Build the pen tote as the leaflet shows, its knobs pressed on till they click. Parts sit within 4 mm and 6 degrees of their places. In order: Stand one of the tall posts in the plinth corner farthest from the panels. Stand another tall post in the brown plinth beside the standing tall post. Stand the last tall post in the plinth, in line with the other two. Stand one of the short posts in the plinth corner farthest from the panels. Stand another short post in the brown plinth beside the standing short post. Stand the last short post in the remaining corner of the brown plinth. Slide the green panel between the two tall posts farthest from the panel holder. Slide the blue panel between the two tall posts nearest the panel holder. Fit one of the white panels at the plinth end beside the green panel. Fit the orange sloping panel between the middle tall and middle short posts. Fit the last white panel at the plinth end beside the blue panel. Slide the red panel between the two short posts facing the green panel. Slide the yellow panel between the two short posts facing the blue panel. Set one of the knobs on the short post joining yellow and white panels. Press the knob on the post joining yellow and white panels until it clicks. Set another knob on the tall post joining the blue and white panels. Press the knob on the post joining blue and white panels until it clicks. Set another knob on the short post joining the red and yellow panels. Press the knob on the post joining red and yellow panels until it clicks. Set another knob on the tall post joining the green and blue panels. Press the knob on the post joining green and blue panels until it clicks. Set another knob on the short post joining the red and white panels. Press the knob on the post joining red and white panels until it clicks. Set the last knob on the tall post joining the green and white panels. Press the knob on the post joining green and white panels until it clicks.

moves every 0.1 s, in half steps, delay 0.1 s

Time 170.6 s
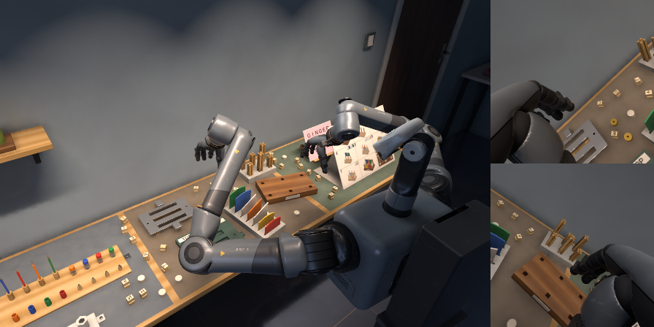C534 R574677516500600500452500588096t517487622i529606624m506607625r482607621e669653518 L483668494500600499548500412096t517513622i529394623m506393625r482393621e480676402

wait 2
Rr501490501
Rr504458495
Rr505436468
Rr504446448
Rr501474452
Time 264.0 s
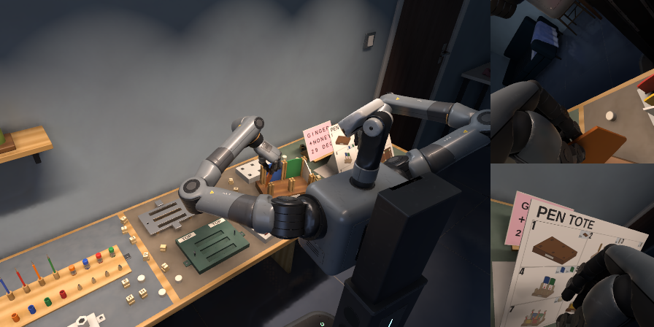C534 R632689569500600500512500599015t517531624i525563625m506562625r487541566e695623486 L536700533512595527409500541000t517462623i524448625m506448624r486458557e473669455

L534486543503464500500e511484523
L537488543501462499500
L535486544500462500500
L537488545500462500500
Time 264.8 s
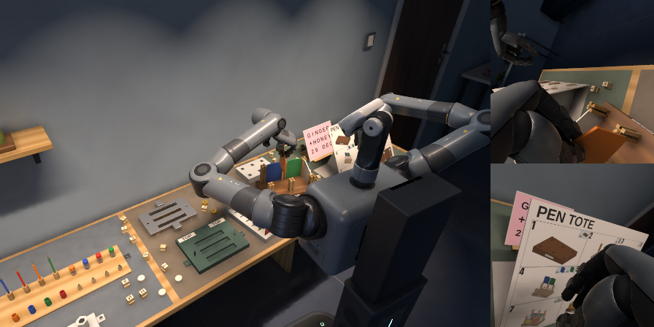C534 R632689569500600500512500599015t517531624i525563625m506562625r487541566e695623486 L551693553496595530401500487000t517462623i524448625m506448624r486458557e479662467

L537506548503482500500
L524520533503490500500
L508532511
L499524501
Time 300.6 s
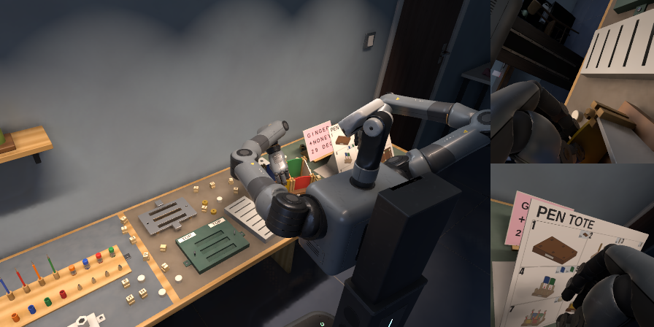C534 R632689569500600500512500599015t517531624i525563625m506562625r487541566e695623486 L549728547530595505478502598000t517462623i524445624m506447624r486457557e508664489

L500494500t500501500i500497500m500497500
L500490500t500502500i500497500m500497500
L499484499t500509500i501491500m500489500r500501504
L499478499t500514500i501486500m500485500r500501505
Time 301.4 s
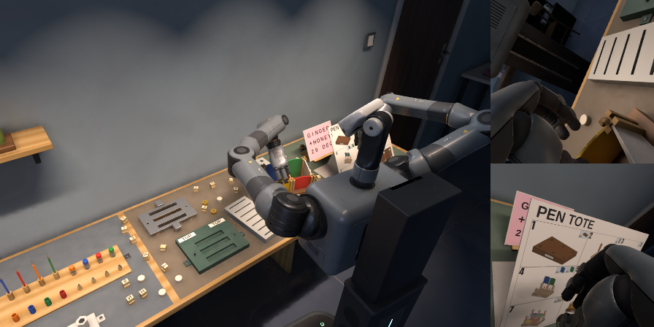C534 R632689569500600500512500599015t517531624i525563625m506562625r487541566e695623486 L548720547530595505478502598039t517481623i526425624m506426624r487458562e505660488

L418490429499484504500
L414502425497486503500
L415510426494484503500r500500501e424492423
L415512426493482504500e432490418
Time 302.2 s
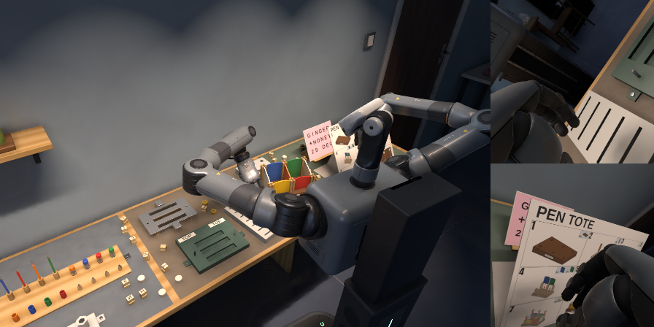C534 R632689569500600500512500599015t517531624i525563625m506562625r487541566e695623486 L514720517522597508455503589045t517484623i526423624m506422624r487459567e473654456

L417510428494482506500e472488421
L417512428494482506500e478490421
L417512428494480506500e485484422
L417514430494480506500
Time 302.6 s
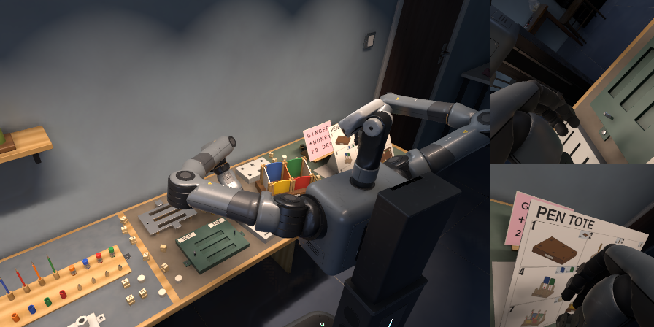C534 R632689569500600500512500599015t517531624i525563625m506562625r487541566e695623486 L496722502517598507442504582045t517484623i526423624m506422624r487459567e466652438

L417512430496480504500
L418512429496480504500
L417512428494482506500
L417512428494482506500
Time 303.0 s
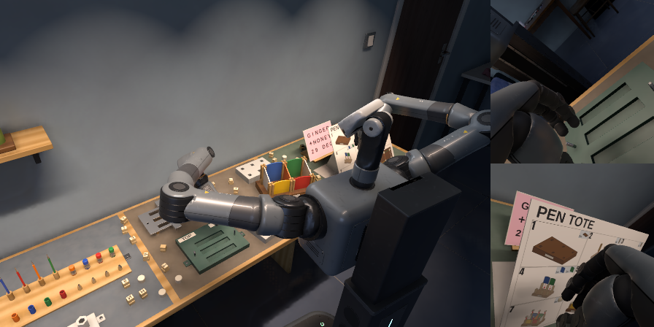C534 R632689569500600500512500599015t517531624i525563625m506562625r487541566e695623486 L478725486513599507430504572045t517484623i526423624m506422624r487459567e465649422

L417512428494480506500
L418512429494480506500e507486459
L417512430496480507500
L417512430496480507500
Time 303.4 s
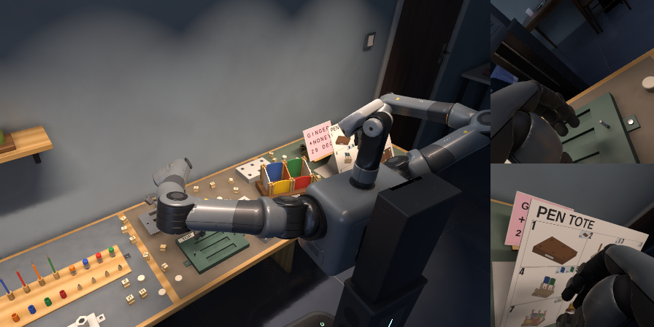C534 R632689569500600500512500599015t517531624i525563625m506562625r487541566e695623486 L461728470509600504421504561045t517484623i526423624m506422624r487459567e466647411

L418514429494482506500
L417514428496482504500
L418514429497480506500
L418514429496480507500
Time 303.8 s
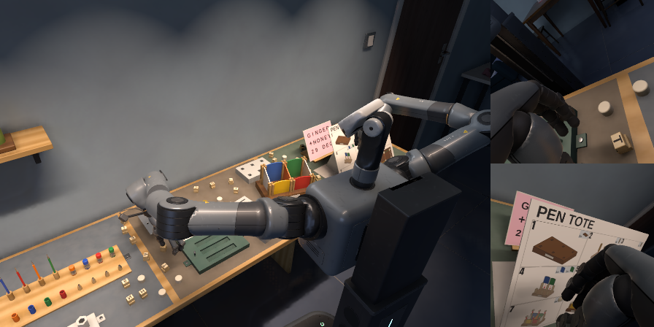C534 R632689569500600500512500599015t517531624i525563625m506562625r487541566e695623486 L443730455504600502413503549045t517484623i526423624m506422624r487459567e467647406

L422520433496484504500
L431528442496488504500
L452532460
L473530479e494514517
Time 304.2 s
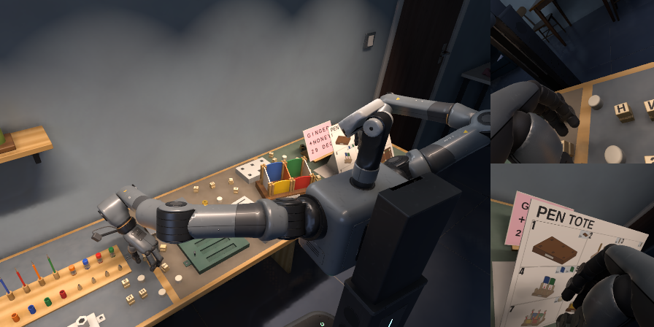C534 R632689569500600500512500599015t517531624i525563625m506562625r487541566e695623486 L426735440501600500407501537045t517484623i526423624m506422624r487459567e466650406

L490518493e497506511
Le499500504
hold
hold
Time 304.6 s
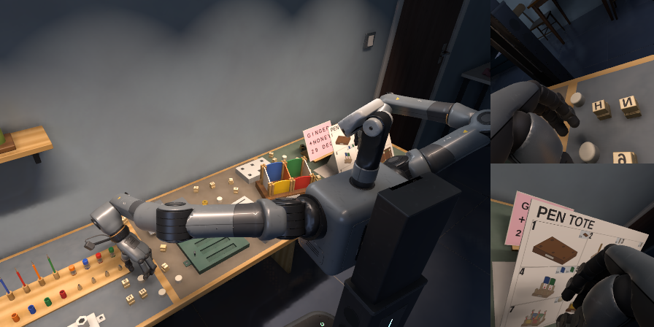C534 R632689569500600500512500599015t517531624i525563625m506562625r487541566e695623486 L422739437501600499407501537045t517484623i526423624m506422624r487459567e466652408

L501510499500498500500t500497500i500502500m500503500
L503520497t500495500i500504500m500505500
L503528497
L501532499501500501500t500496500i500504500m500505500
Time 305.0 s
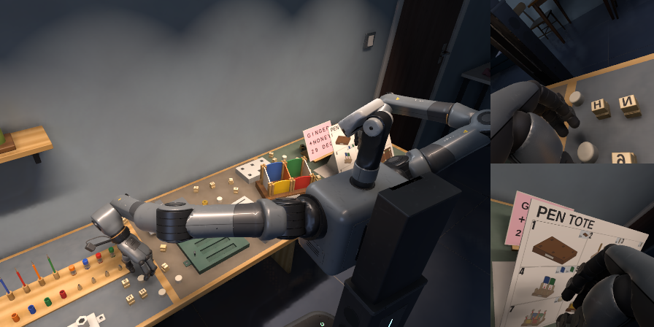C534 R632689569500600500512500599015t517531624i525563625m506562625r487541566e695623486 L423741437501600499407501536041t517482623i526424624m506425624r487459567e465653409

L501530499t500497500i500504500m500505500
L501524499t500497500m500505500
L500512500t500497500i500504500m500505500
Lt500497500i500504500m500505500
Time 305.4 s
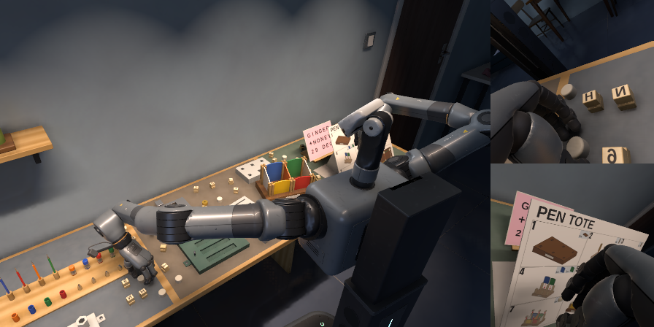C534 R632689569500600500512500599015t517531624i525563625m506562625r487541566e695623486 L423747437500600500407500536032t517478623i526429624m506431624r487459567e465656410

Lt500496500m500505500
Lt500496500i500504500m500505500
Lt500496500i500504500m500505500
Lt500496500m500505500
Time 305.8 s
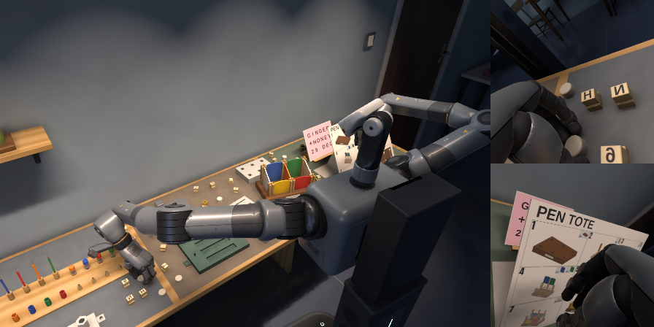C534 R632689569500600500512500599015t517531624i525563625m506562625r487541566e695623486 L423748437500600500407500536024t517475623i525433624m506437625r487459567e465656410

Lt501500500i500504500m500500499
Li500504501m500499500
hold
Lt500495499i500501499m500502499
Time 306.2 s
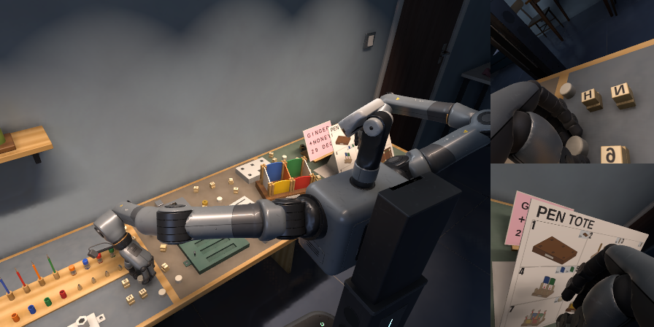C534 R632689569500600500512500599015t517531624i525563625m506562625r487541566e695623486 L423748437500600500407500536021t517475624i525437625m506438624r487459567e465656410

L500500500t501484496i500505497m500507497r500500498
L500488500t502475492i499509496m500511495r500500497
L501472501t502474491i499511496m500512495
L513450510t502476492i499512496r500500497
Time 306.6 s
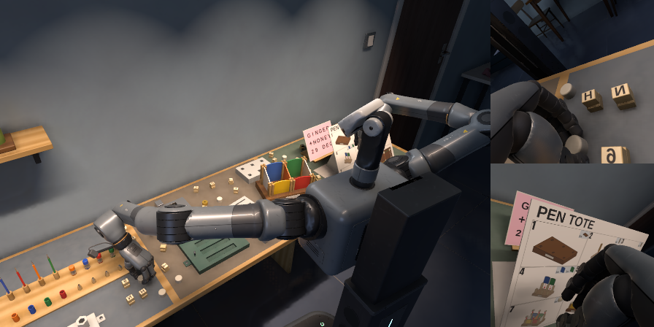C534 R632689569500600500512500599015t517531624i525563625m506562625r487541566e695623486 L423747437500600500407500536016t517471623i525438624m506439624r487459565e465655410

L527438524r500500497
L548442545
L566454561r500500497
L576468568499504499500
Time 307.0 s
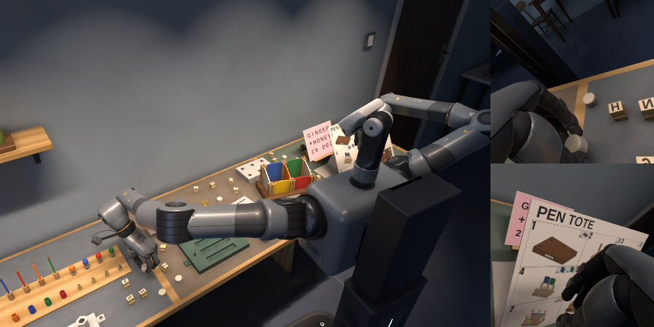C534 R632689569500600500512500599015t517531624i525563625m506562625r487541566e695623486 L429735442499600500407499536015t517470623i525438624m506439624r487459562e467649405

L579478574
L579486574501504499500r500499497e500488511
L580486575
L582484574501502499500
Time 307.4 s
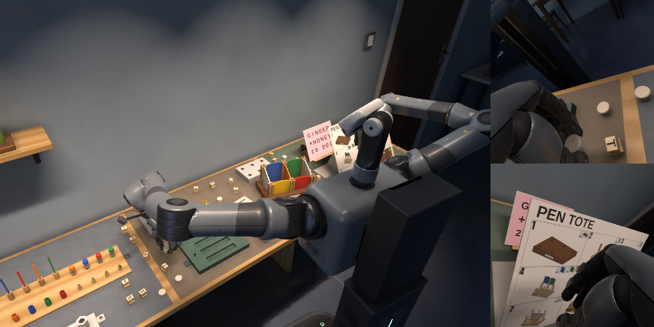C534 R632689569500600500512500599015t517531624i525563625m506562625r487541566e695623486 L445730458499600500408500538015t517470623i525438624m506439624r487459559e467646405

L580486572500504497500
L579486574r500499499
L579486574500504500500
L580486572
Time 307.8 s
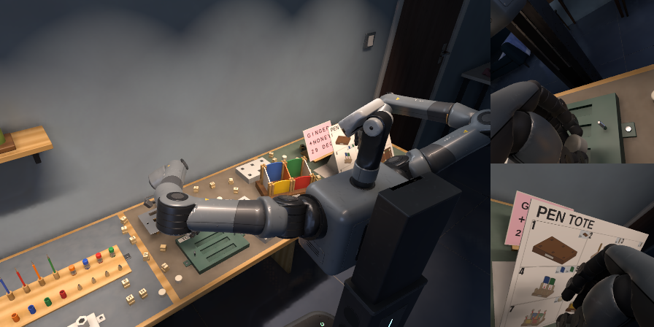C534 R632689569500600500512500599015t517531624i525563625m506562625r487541566e695623486 L462727474500600500409500540015t517470623i525438624m506439624r487458557e466646411

L580484572501504499500e496502552
L579486571
L579486574501502499500
L580486572500504500500
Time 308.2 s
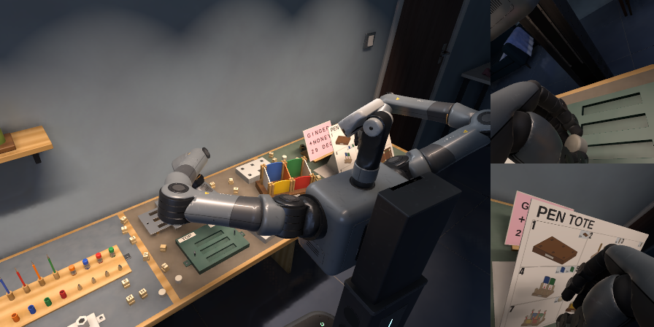C534 R632689569500600500512500599015t517531624i525563625m506562625r487541566e695623486 L479724489500600500410500543015t517470623i525438624m506439624r486457557e465647422

L579484574e507504569
L579486574501504499500
L580486572
L580486572501504499500
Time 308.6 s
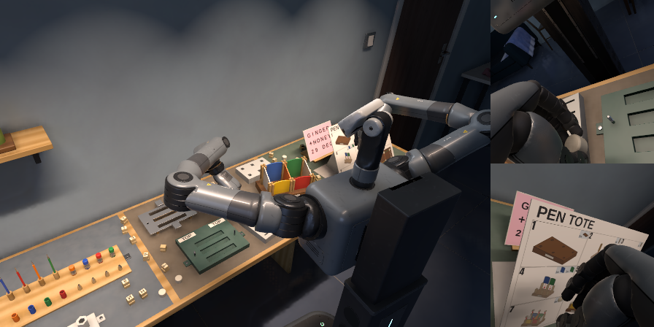C534 R632689569500600500512500599015t517531624i525563625m506562625r487541566e695623486 L496721505500600499411500545015t517470623i525438624m506439624r486457557e466649437

L578484572e527504578
L579484571501502501500e534498579
L580484572501504501500e541502581
L580488572e546510581
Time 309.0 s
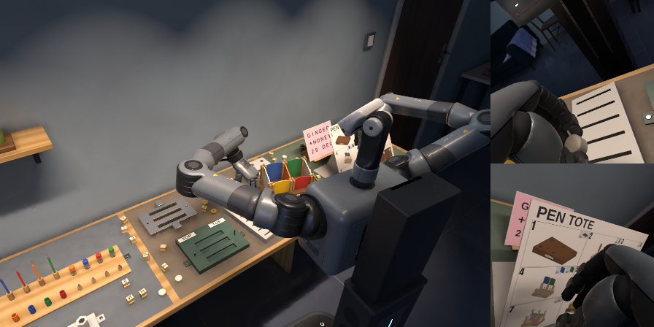C534 R632689569500600500512500599015t517531624i525563625m506562625r487541566e695623486 L514717521500600500412500547015t517470623i525438624m506439624r486457557e472651454

L578490572501504499500e553508579
L576496571e559508574
L569504564e558514564
L549516544e544514544
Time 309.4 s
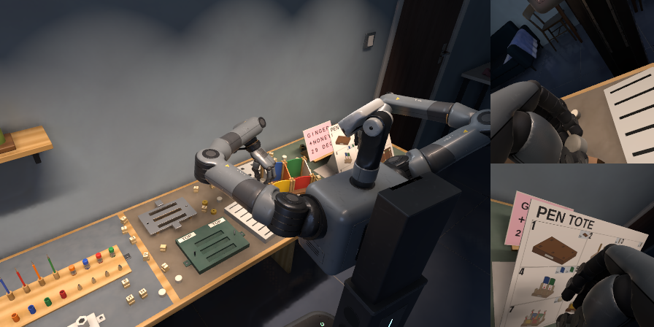C534 R632689569500600500512500599015t517531624i525563625m506562625r487541566e695623486 L531715537500600499413501550015t517470623i525438624m506439624r486457557e483653471

L527520524
L510514510t501478493
hold
L499502499
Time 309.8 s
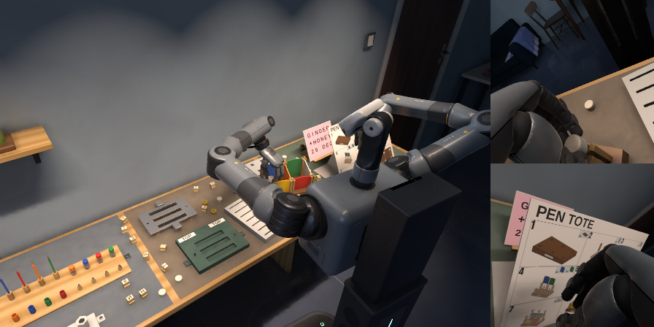C534 R632689569500600500512500599015t517531624i525563625m506562625r487541566e695623486 L538719544500600500413501550015t517470623i525438624m506439624r486457557e490655478

hold
hold
hold
L500502500
L501506499501502501500
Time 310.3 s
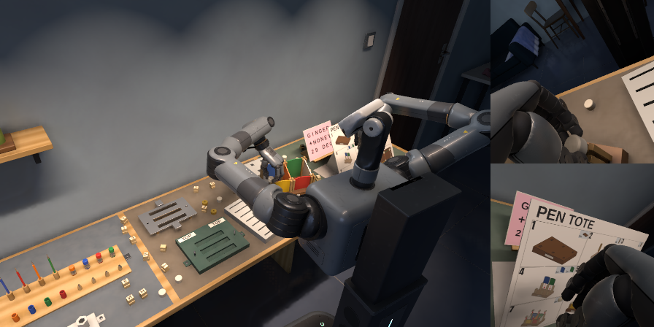C534 R632689569500600500512500599015t517531624i525563625m506562625r487541566e695623486 L538719544501600500413500550015t516471623i525439624m506439624r486457557e490655478

L503510497
L503510497503500500500
L501512499
L500512500501500501500
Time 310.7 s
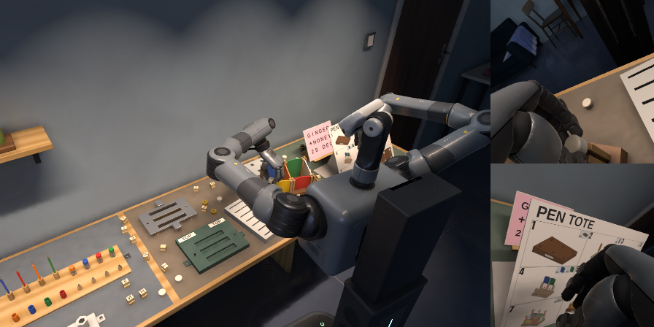C534 R632689569500600500512500599015t517531624i525563625m506562625r487541566e695623486 L538721543500600501414499550015t516471623i525439624m506439624r486457557e490656478

L500512500
L500508500
hold
L500500500t503477492m500512494
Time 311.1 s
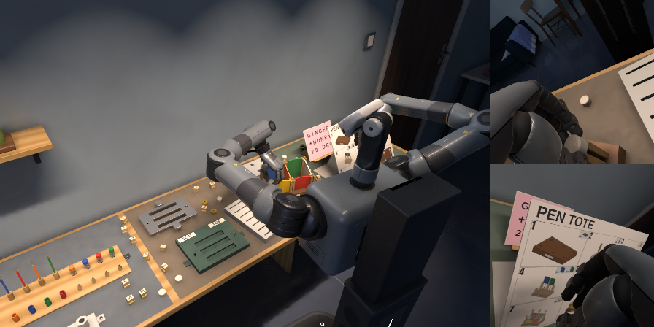C534 R632689569500600500512500599015t517531624i525563625m506562625r487541566e695623486 L538723543499600502414498550015t516471623i525439624m506439624r486457557e490657478

hold
hold
hold
Lt501488497i500506498m500506498
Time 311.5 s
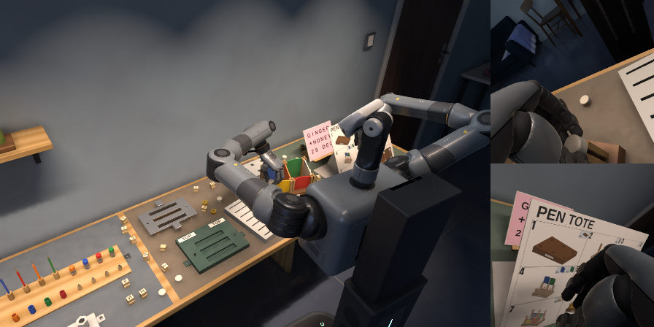C534 R632689569500600500512500599015t517531624i525563625m506562625r487541566e695623486 L538723543499600502414498550015t516471623i525439624m506439624r486457557e490657478

L500498500t499500500i500501500m500500501
Lt500501500i500499500m500499500
L500498500t500501500i500498500m500498500
L500496500t500501500i500498500m500498499
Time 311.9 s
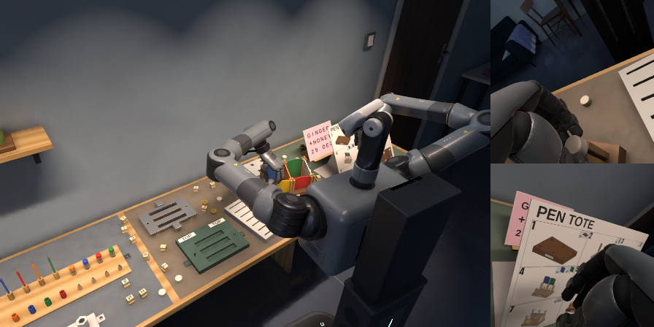C534 R632689569500600500512500599015t517531624i525563625m506562625r487541566e695623486 L538723543499600502414499550018t516473623i525438624m506438625r486457557e490657478

Lt500502500i500497500m500497500
L500494500
L500492500m500498500
L499486501i500498500m500498500r500501504
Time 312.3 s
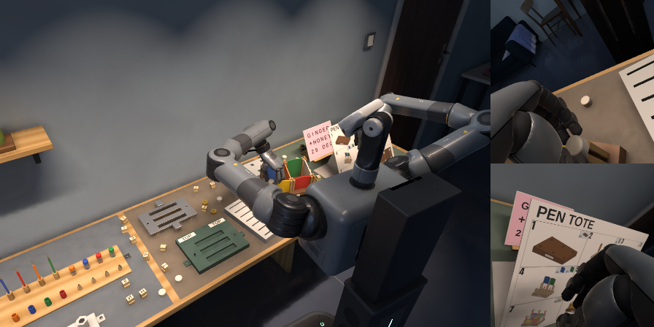C534 R632689569500600500512500599015t517531624i525563625m506562625r487541566e695623486 L538722543499600502414498550023t516474623i525435624m506435624r486457557e490657478

L500482503499500499500m500498500r500501505
L500480506496500499500m500498500r500500506
L500482506496500499500i500499500r500501505
L500488503t501500500r500501505
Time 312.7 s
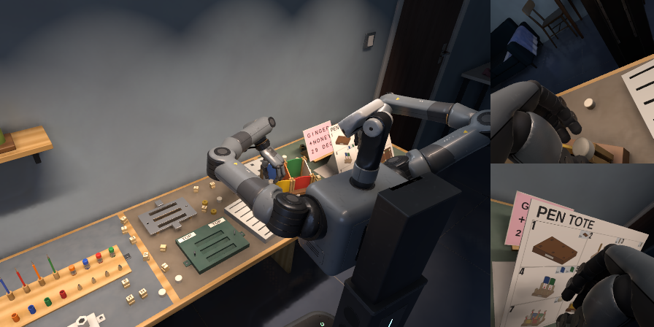C534 R632689569500600500512500599015t517531624i525563625m506562625r487541566e695623486 L538719544500600501414500550025t516475623i525433624m506433624r487458561e490656478

hold
hold
hold
Lt500495500i500503500m500504500r500500501
L500502500
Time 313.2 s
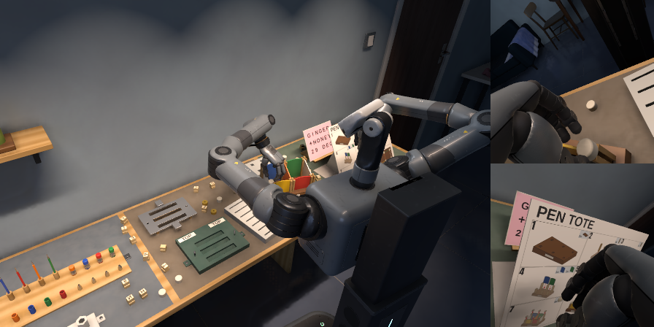C534 R632689569500600500512500599015t517531624i525563625m506562625r487541566e695623486 L538717544500600500414500550026t517475623i525432624m506432624r487459566e491655479

Li500503500m500504500
L500502500t500496500i500504500m500504500
L500504500t500496500m500504500
L500506500i500504500m500504500
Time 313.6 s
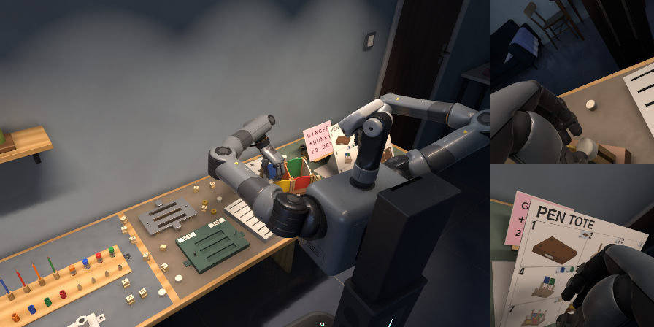C534 R632689569500600500512500599015t517531624i525563625m506562625r487541566e695623486 L538718545500600500414500550017t517470623i525436624m506437624r487459567e491656479

L500508500t500496500i500504500m500504500
L500510500t500496500i500504500m500504500
L500512500t500496500i500504500m500504500
L500512500t500496500i500504500m500504500e503498503
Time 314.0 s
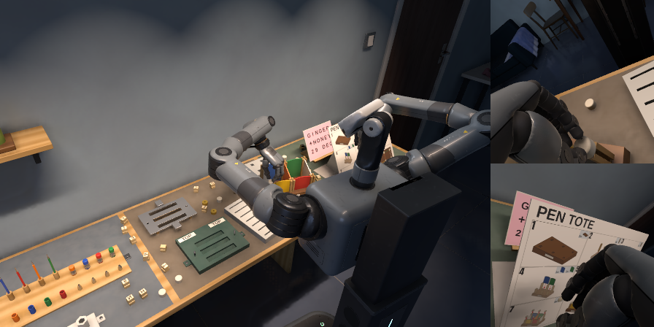C534 R632689569500600500512500599015t517531624i525563625m506562625r487541566e695623486 L538719545500600500414500550008t517465623i525441624m506442624r487459567e491657479

L499514499t500496500i500499500m500504500
L497520500t500495500m500505500
L496524501t500494499
L496528501t500493498i500502500m500502499
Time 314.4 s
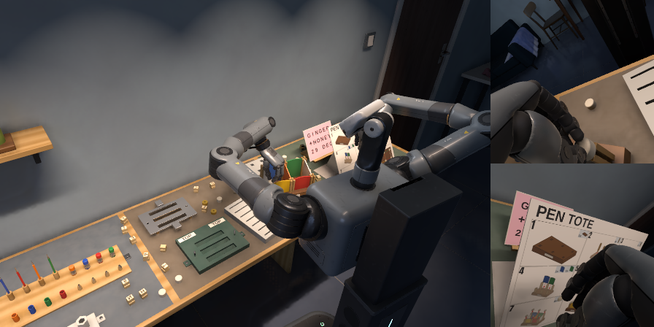C534 R633689569500600500512500599015t517531624i525563625m506562625r487541566e695624486 L539720544501600500414501550004t517464624i524443624m506445625r487459567e491656479

L496532499t500491497i500504500m500503498r500500498
L497502503500500500500t500492497r500500497
L496502501
Lr500500498
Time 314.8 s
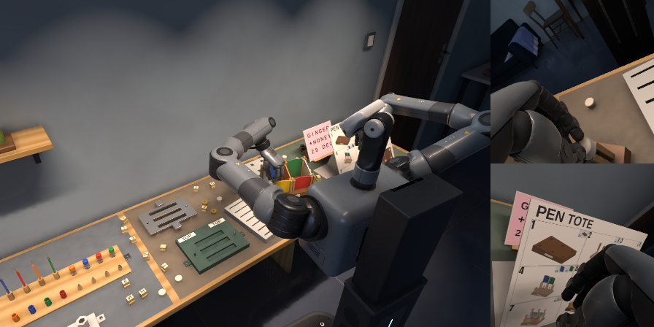C534 R633689569500600500512500599015t517531624i525563625m506562625r487541566e695624486 L539720545501600501414500550000t517460623i524442625m506447624r487459565e491656479

L499506499499500501500
hold
hold
L497490500
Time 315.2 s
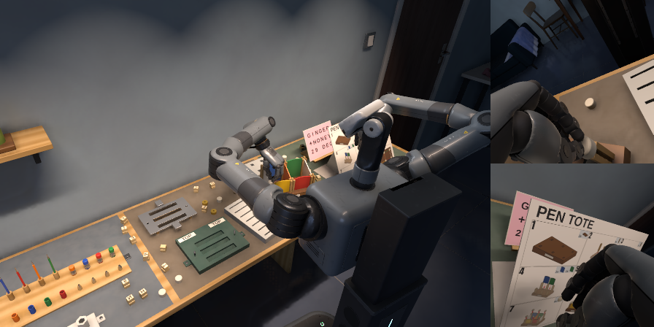C534 R632689569500600500512500599015t517531624i525563625m506562625r487541566e695624486 L538719545500600500414500550000t517458622i524443625m506448623r487459563e491656479

L497478497
L499478499i500502499m500501500
Lt500496499i500502499r500500499
Lt500495499i500503499m500502500
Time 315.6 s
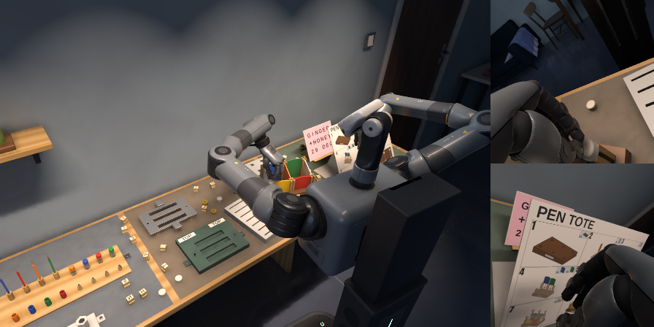C534 R632689569500600500512500599015t517531624i525563625m506562625r487541566e695624486 L538716544500600500414500550000t517457622i524445624m506448623r487459563e491655479

Lt501494498m500503499r500500499
L499500499r500500499
L490498487t500502500i500497500m500496500r500500501
L479498473t500517502i501486501m500483501r500500503e475488477
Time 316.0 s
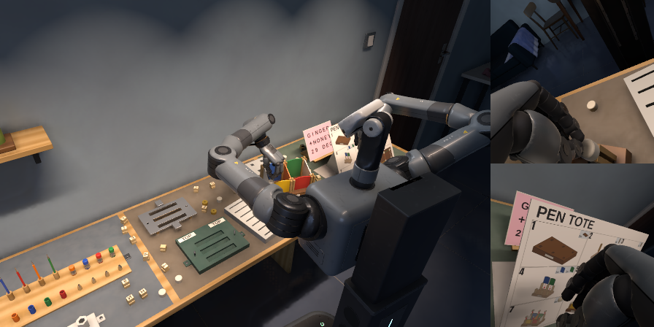C534 R632689569500600500512500599015t517531624i525563625m506562625r487541566e695624486 L538716544500600500414500550000t517456622i524445624m506448624r487459562e491655479

L461500449t499526502i502480501m500476501r500500504
L445502431t500525501i502481500m500479501
L435506418r500500502
L432510415497500500500e445488422
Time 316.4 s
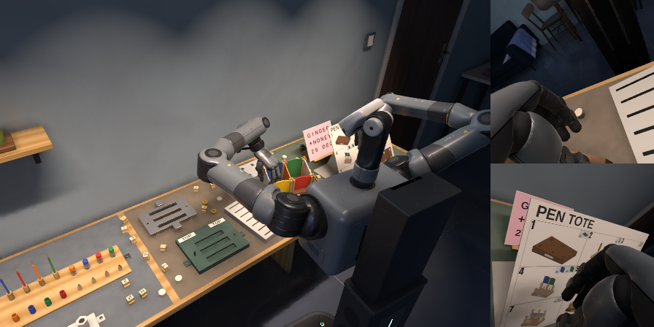C534 R632689569500600500512500599015t517531624i525563625m506562625r487541566e695623486 L530716535500600501414500550034t517477624i526427625m506427625r487459566e481653469

L432512415t500502500i500499500
L434512416
L434512416
L432512415e472486415
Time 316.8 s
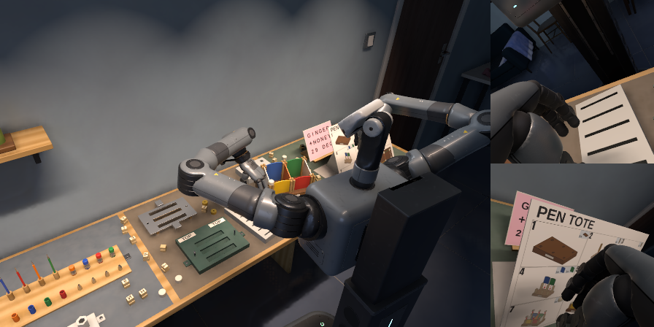C534 R632689569500600500512500599015t517531624i525563625m506562625r487541566e695624486 L516718516500600500414500550045t517484624i526423625m506423625r487459567e470651451

L434512414e479484416
L437512416e485486414
L434514416e490488417
L432514418e496488419
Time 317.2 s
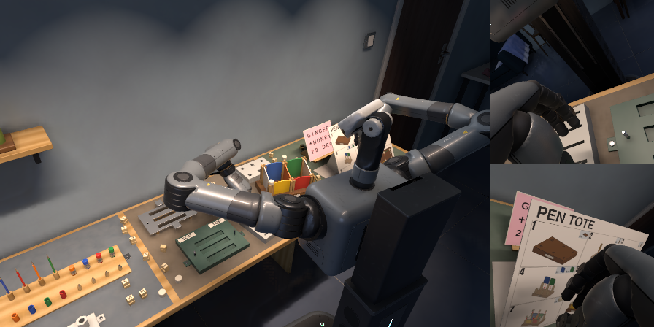C534 R632689569500600500512500599015t517531624i525563625m506562625r487541566e695624486 L502721498500600500414500550045t517484624i526423625m506423625r487459567e465648432

L434512416e502486419
L434512416e507484422
L432512415
L434512416
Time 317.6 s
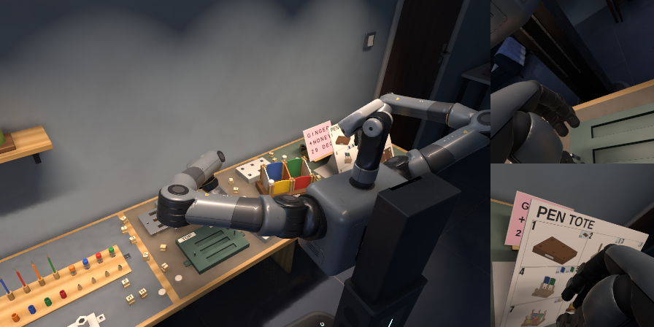C534 R632689569500600500512500599015t517531624i525563625m506562625r487541566e695624486 L488724480500600500414500550045t517484624i526423625m506423625r487459567e466645414

L432512415
L434514416
L435514418
L434512416499502501500
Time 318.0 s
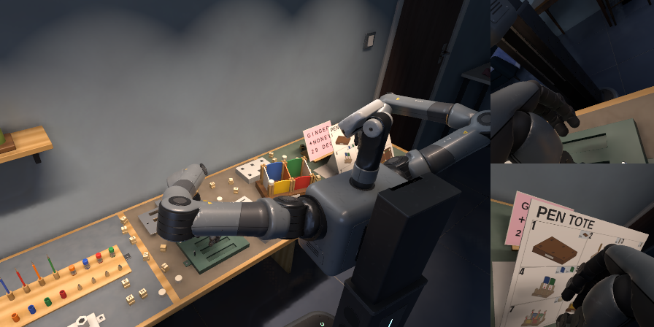C534 R632689569500600500512500599015t517531624i525563625m506562625r487541566e695624486 L474727462500600500414500550045t517484624i526423625m506423625r487459567e470642400

L434512416
L434512416
L434514416
L435516418
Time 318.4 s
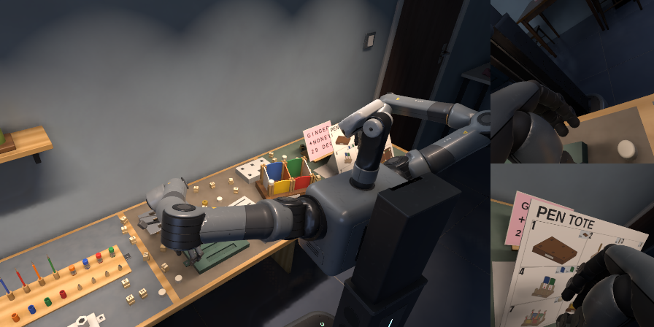C534 R632689569500600500512500599015t517531624i525563625m506562625r487541566e695624486 L459729443500600500414500551045t517484624i526423625m506423625r487459567e474639391

L439524422
L446528432
L462530453
L480528474
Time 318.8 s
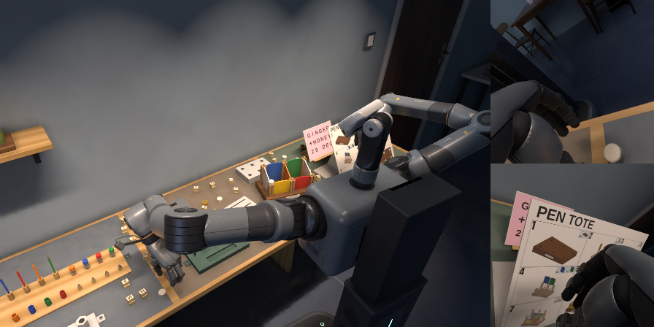C534 R632689569500600500512500599015t517531624i525563625m506562625r487541566e695624486 L447734427500600500414500551045t517484624i526423625m506423625r487459567e476639388

L493518490
hold
hold
hold
